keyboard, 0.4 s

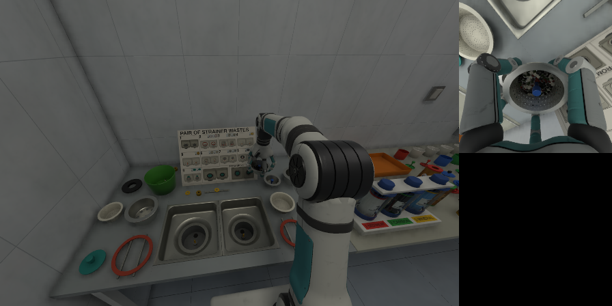R 152 507 597, 0 100 0, -11 0 99, 83, tips 0 -50 146, 42 -14 146, 29 39 146, -29 40 146, -43 -14 146. Base. Camera 1478, 0 57 82, 100 0 0

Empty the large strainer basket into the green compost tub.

> f5 w1 x15 thumb 0 -1 0 index 0 1 1 middle -1 0 0 little 1 -1 -1
